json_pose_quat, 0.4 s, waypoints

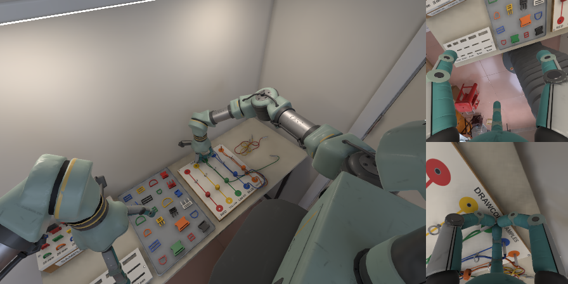R 581 -289 775, 0 0 -100, 26 -97 0, 7, tips 0 -13 132, 8 5 131, -10 6 132. L 405 171 1070, 0 0 -100, 0 -100 0, 142, tips 0 82 147, 71 -41 147, -71 -41 147. Base. Camera 159 149 1537, 43 -54 -73, -78 -62 -1
{"right": {"position": [0.581, -0.289, 0.775], "rotation": [0.001, 0.992, 0.129, 0.001], "gripper": 0.007, "thumb": [0.000, -0.013, 0.132], "index": [0.008, 0.005, 0.131], "middle": [-0.010, 0.006, 0.132]}, "left": {"position": [0.405, 0.171, 1.070], "rotation": [0.000, -1.000, 0.000, 0.001], "gripper": 0.142, "thumb": [0.000, 0.082, 0.147], "index": [0.071, -0.041, 0.147], "middle": [-0.071, -0.041, 0.147]}, "base": [0.000, 0.000, 0.000]}

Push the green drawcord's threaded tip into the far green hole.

{"right": {"position": [0.580, -0.289, 0.781], "rotation": [0.000, 0.992, 0.127, 0.001], "gripper": 0.016, "thumb": [0.000, -0.016, 0.133], "index": [0.013, 0.008, 0.132], "middle": [-0.014, 0.008, 0.133]}, "left": {"rotation": [0.001, -1.000, 0.000, 0.002]}}
